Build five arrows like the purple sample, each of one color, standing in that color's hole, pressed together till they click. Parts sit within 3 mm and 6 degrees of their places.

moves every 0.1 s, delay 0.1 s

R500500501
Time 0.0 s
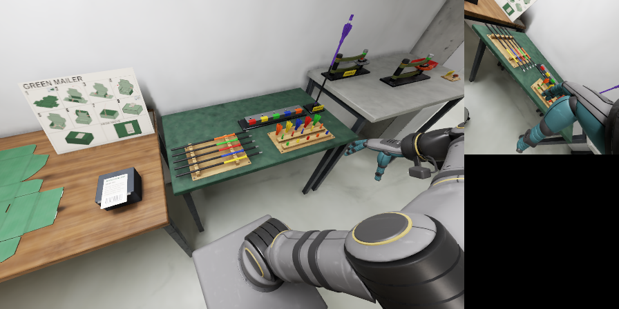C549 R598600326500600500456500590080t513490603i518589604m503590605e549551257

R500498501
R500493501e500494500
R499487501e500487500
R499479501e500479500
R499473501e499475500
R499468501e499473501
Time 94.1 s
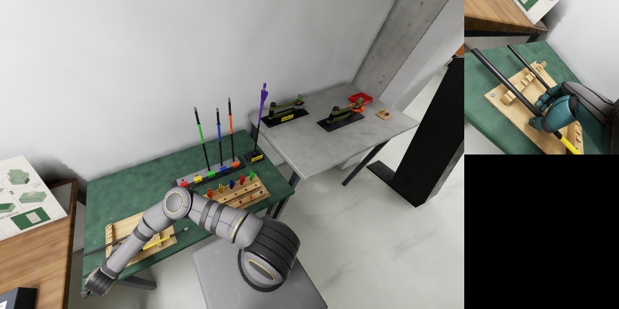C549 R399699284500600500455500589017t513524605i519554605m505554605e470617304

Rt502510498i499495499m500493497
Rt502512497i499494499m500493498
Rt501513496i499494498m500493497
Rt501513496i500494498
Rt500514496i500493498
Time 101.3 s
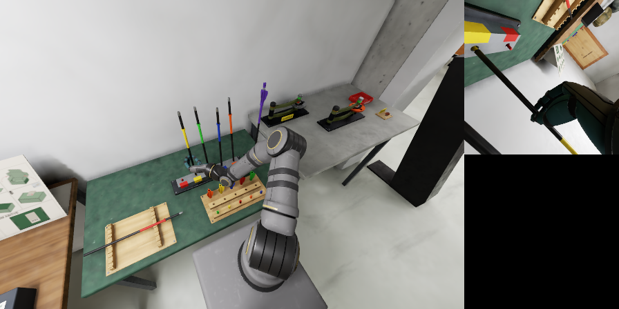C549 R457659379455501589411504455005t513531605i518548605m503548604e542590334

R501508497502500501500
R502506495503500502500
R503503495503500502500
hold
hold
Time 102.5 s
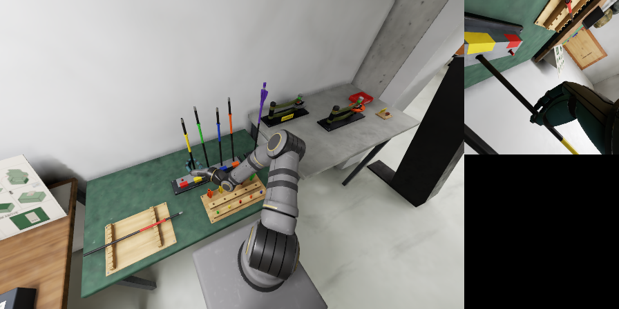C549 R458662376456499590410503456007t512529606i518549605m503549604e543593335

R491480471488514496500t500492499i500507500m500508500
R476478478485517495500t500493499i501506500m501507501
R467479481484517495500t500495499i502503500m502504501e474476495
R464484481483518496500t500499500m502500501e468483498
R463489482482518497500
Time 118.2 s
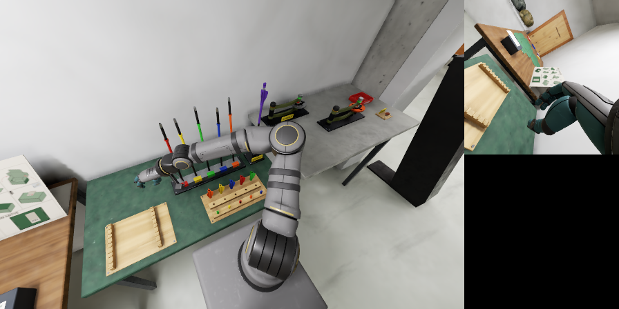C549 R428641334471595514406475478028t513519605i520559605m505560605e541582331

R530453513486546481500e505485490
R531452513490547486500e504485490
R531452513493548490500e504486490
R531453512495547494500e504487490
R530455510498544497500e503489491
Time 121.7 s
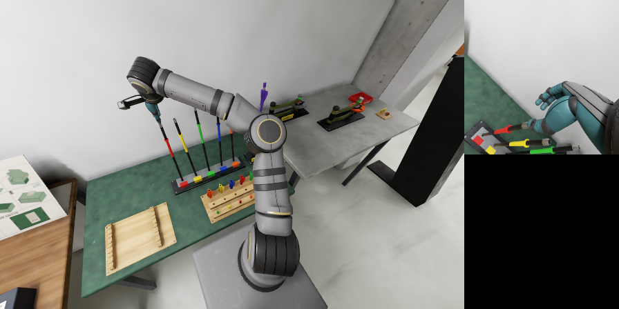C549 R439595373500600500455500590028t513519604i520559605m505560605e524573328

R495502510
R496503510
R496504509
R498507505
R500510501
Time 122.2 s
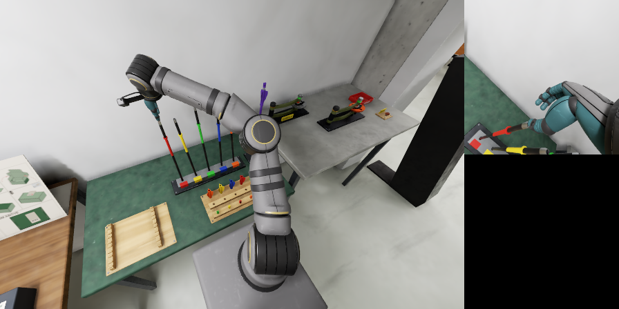C549 R437595376500600500455500589027t513520604i520559605m505560605e521574328

R501511500
Rt500498501
Rt500497501
Rt500496501
Rt499495501
Rt499494501
R500506502t499494502
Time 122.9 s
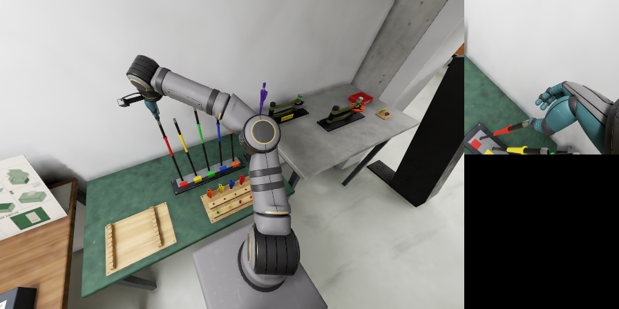C549 R437595376500600499455500589026t513521604i520559605m505560605e521574328

R499499502
R503492503
R511486505e506498499
R521484506t500501500
R530488507t500503499
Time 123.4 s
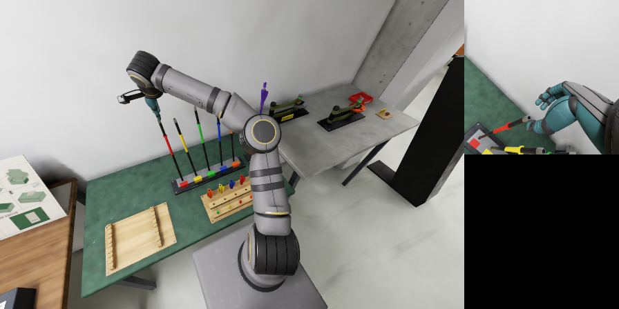C549 R439592376500600500455500590031t512516606i520559605m505560605e521574327

R531495507
R528498506
R520501504
R511505502
R504508501
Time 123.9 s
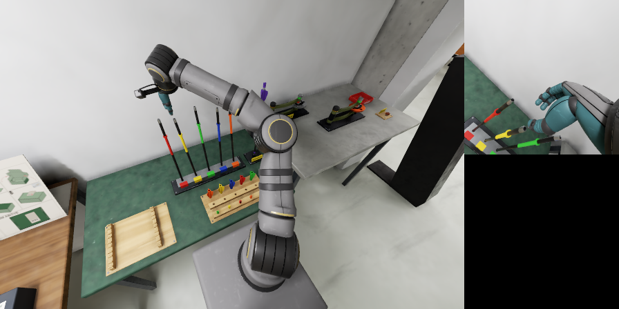C549 R450591379500600500455500589028t512519605i520559605m505560605e530573327

R501509501
R500509501
R501508501
R501506501
R501504502e501505503
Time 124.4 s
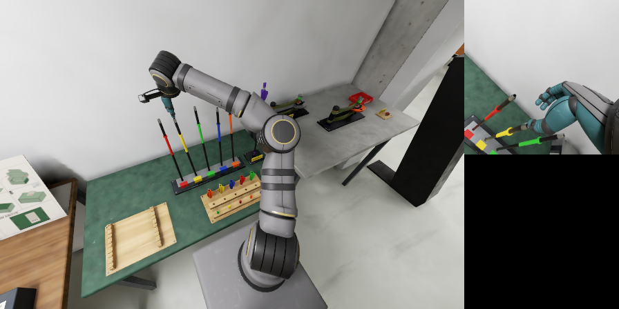C549 R450594379500600500455500589028t512519605i520559605m505560605e532574328

R502502504
R504501507
R505501510
R507501512
R507502513
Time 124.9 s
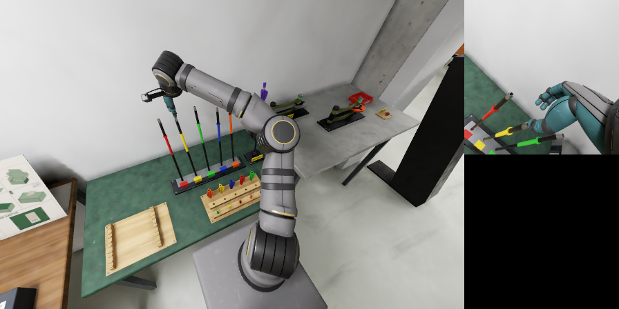C549 R451595381500600500455500589028t512519604i520559605m505560605e532575329

R508503513
R507505510t501500500
R505509505t501500500
R503511501
hold
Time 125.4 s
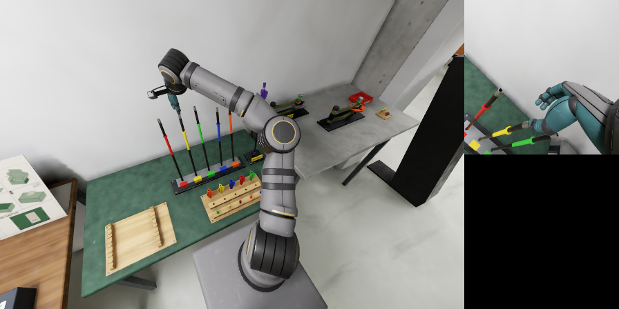C549 R454595385500600500455500589026t512520604i520559605m505560605e533576329

hold
Rt502496502
Rt502495502
Rt502493502
R500508502
R500502503t502492502
R502495505t502492502
R510489514
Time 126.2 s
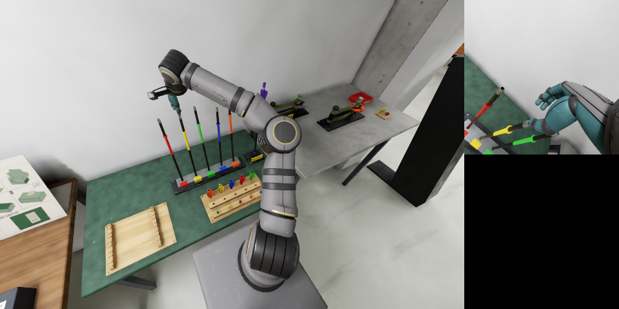C549 R454595384500600500455501589026t512520604i520559605m505560605e533575329

R520484524t502496501e501502501
R531486533t500502500e503505504
R534492537t499504499
R527498529t499505499
Rt499503499
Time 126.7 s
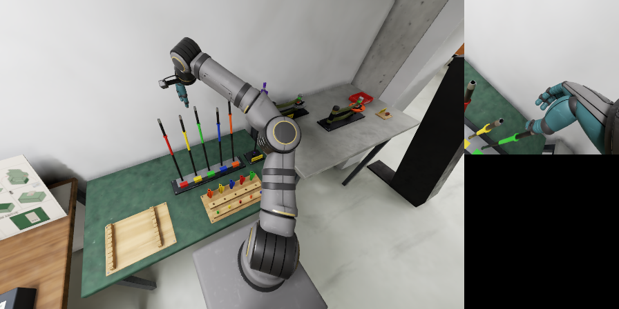C549 R462591393500600500455500589031t514516605i520559605m505560605e534577329

R506500506
hold
hold
hold
R500503500
R499507500
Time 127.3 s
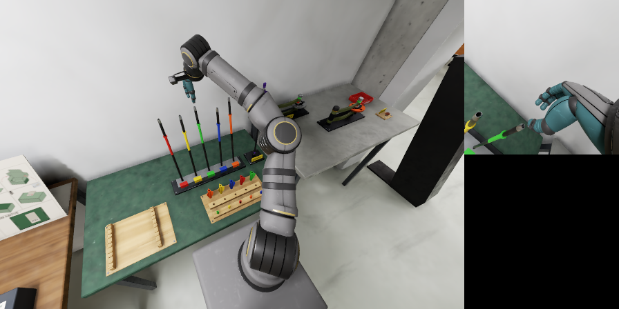C549 R466591398500600500455500590028t513519604i520559605m505560605e534577330

R500509500
R500509500
R500508500
R500506500
R501504500
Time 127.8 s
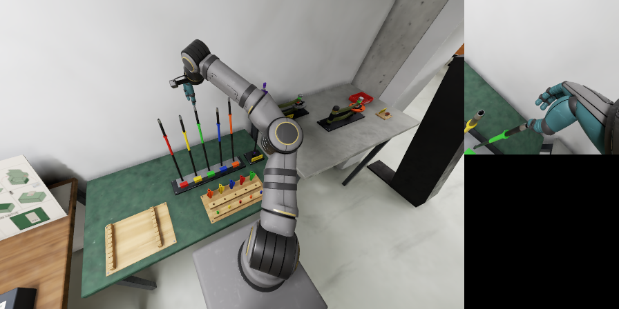C549 R466594398500600500455500589028t513519604i520559605m505560605e536578330

R503502499
R505501497
R506501496
R507501495
R509502494
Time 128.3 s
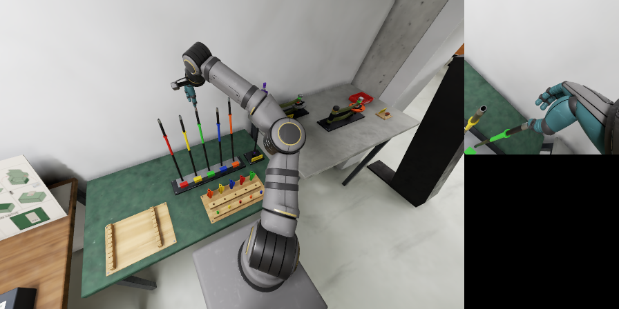C549 R466595397500600500455500589027t513520604i520559605m505560605e538578330

R509503493
R509504492
R507507493t499498501
R505510495
R503511497e509506501
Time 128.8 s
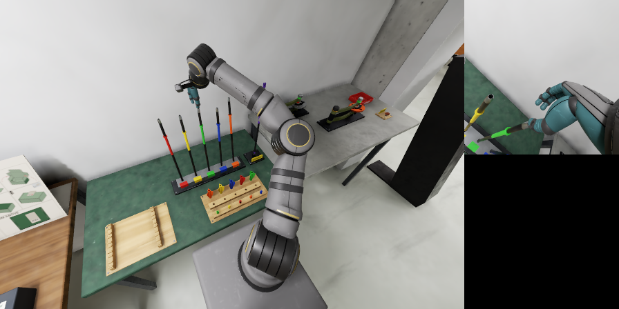C549 R470595394500600500455500589026t513520604i520559605m505560605e543578329

hold
Rt500496501
hold
hold
R500503503t500495501
R502496504
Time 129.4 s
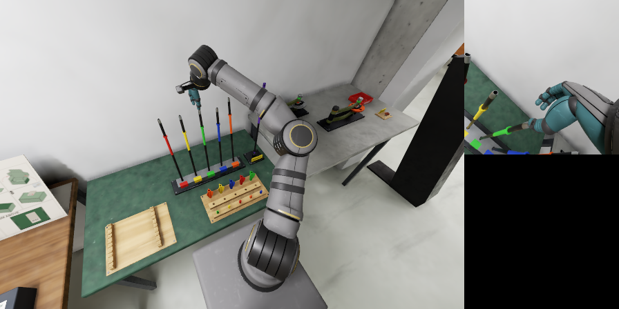C549 R471595393500600500455500589026t513520604i520559605m505560605e544578329

R511489505
R522485505
R535486505t500501500
R541492506t500502499e523503493
R536497506t500503499e521506495
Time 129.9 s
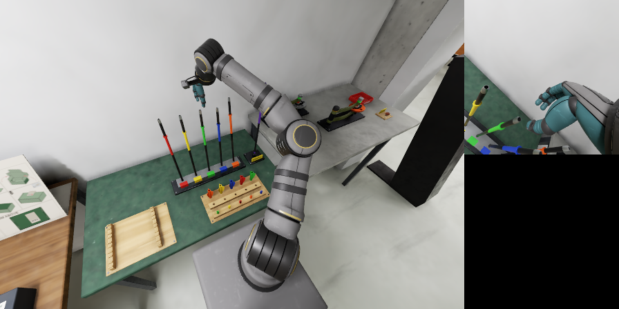C549 R477592394500600500455500590030t513516605i520559605m505560605e546577327

R528500505
R516503503t500501500
R507507502
R502508501
R500509501
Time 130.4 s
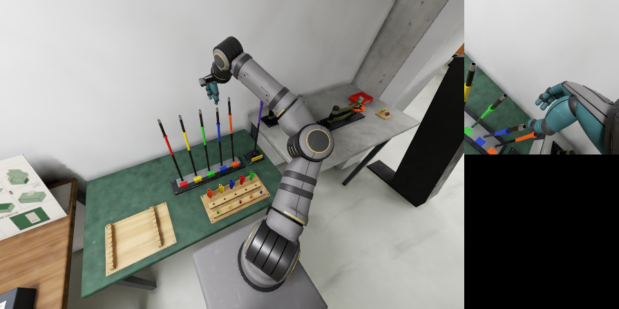C549 R487592396500600500455500589028t513519604i520559605m505560605e553579325

R500508500
R500507500
R500505501
R500503503
R500501506
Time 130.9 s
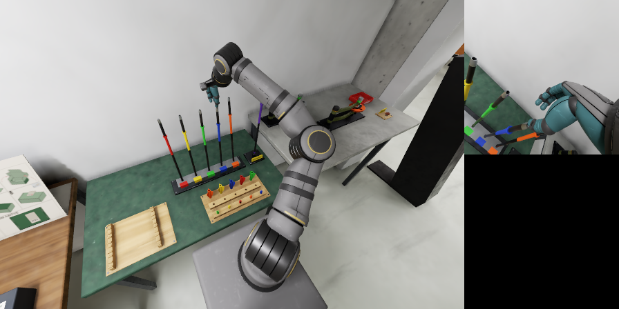C549 R487595396500600500455500590028t513519604i520559605m505560605e554580325

R500501509
R500501511
R500502513
R499503513
R500504512
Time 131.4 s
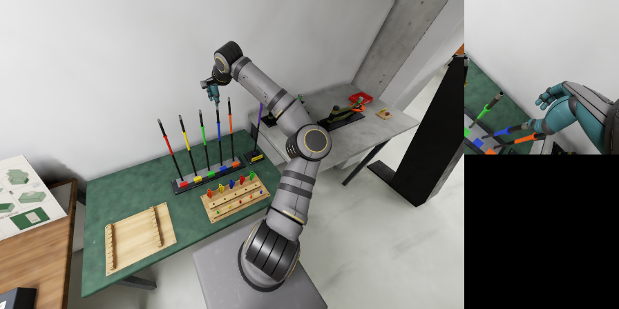C549 R487595399500600500455500589028t513519604i520559605m505560605e552580327

R500508507
R502511503
R502511500
Rt499497501
hold
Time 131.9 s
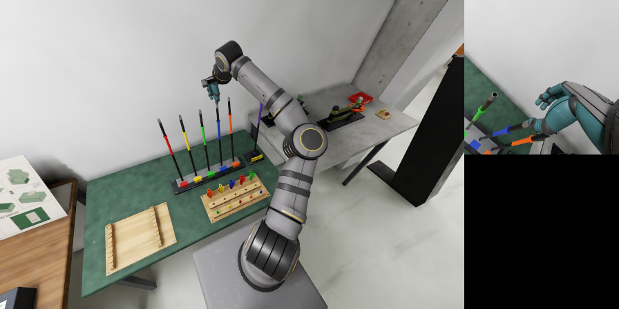C549 R487595402500600500455500589025t513522603i520559605m505560605e550581328

Rt499495502
Rt499494502
hold
R500506503t499494501
R500500503t499494501
R504493509
R513487518e491500504
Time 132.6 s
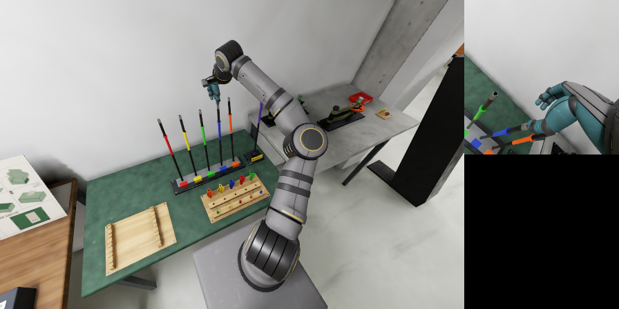C549 R488595401500600499455501589030t512517605i520559605m505560605e550580327

R523485528t500500501e487501506
R531489535t501503499e482504509
R528495532
R519499521t501503499
hold
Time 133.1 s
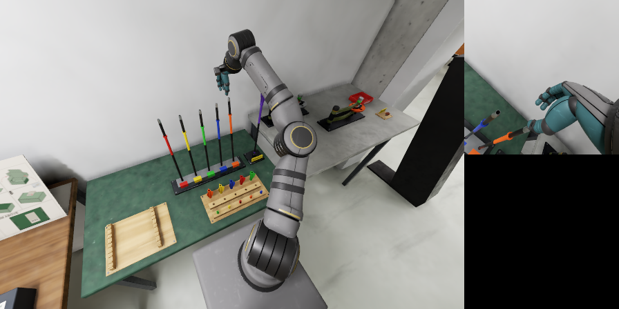C549 R496591411500600500455500589029t512518605i520559605m505560605e545581330

hold
hold
hold
R500503501
R500507501
R500509501
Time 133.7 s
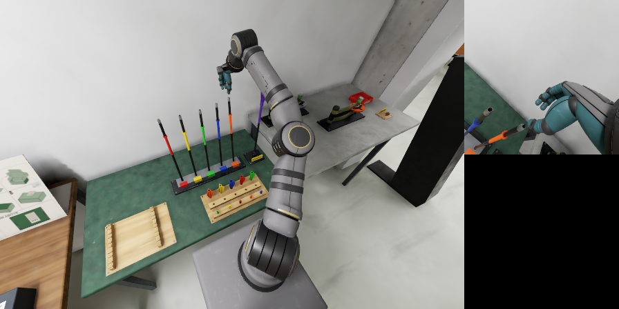C549 R498591414500600500455500589028t513519604i520559605m505560605e544581330

R501509501
R500508500
R500507500
R501505499
R503502499
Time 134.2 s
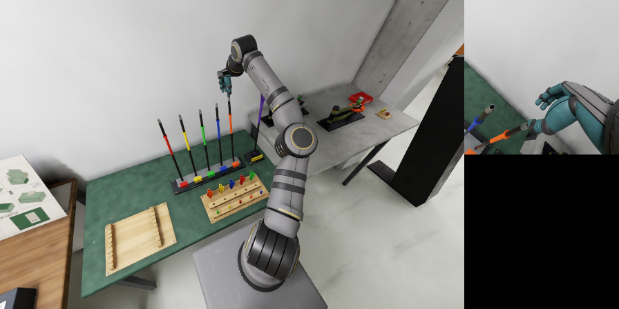C549 R498595414500600500455500589028t513519604i520559605m505560605e546583330

R505501498
R506501497
R508502495
R511502494
R512503494
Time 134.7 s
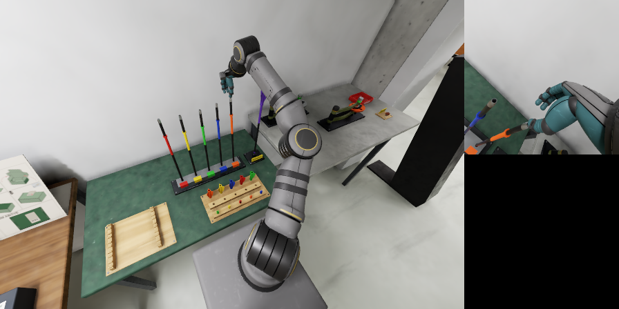C549 R500595413500600500455500590027t513520604i520559605m505560605e548583329

R511504494
R508508495t500499501
R506511495t500498501
hold
Rt501496501
